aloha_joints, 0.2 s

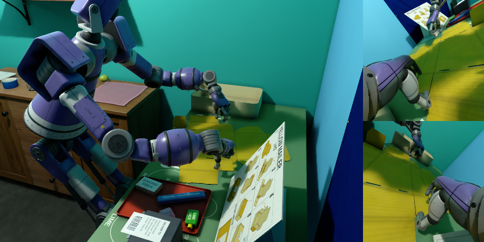R joints 73 20 -45 64 82 -59 -57, 591 -24 792, 6 20 -98, 29 93 21, 33, tips 15 13 110, 15 80 111, 6 44 74, -10 40 66. L joints 47 41 -7 76 83 -67 -61, 540 311 791, 12 -17 -98, -62 75 -21, 34, tips 16 -13 110, 15 -80 111, 6 -44 74, -10 -40 66. Torso joints 413. Base. Camera 679 -955 1461, -23 85 -47, 97 25 -2
[0.818, 0.716, -0.125, 1.335, 1.447, -1.175, -1.065, 0.35, 0.016, -0.013, 0.110, 0.015, -0.080, 0.111, 0.006, -0.044, 0.074, -0.010, -0.040, 0.066, 1.273, 0.343, -0.783, 1.118, 1.428, -1.031, -1.000, 0.35, 0.015, 0.013, 0.110, 0.015, 0.080, 0.111, 0.006, 0.044, 0.074, -0.010, 0.040, 0.066, 0.413, 0.000, 0.000, 0.000]

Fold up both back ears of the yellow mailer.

[0.935, 0.671, -0.189, 1.192, 1.357, -1.143, -1.043, 0.35, 0.016, -0.013, 0.110, 0.015, -0.080, 0.111, 0.006, -0.044, 0.074, -0.010, -0.040, 0.066, 1.379, 0.228, -0.791, 0.831, 1.429, -1.046, -1.131, 0.35, 0.015, 0.014, 0.110, 0.015, 0.080, 0.111, 0.006, 0.044, 0.074, -0.010, 0.040, 0.066, 0.413, 0.000, 0.000, 0.000]
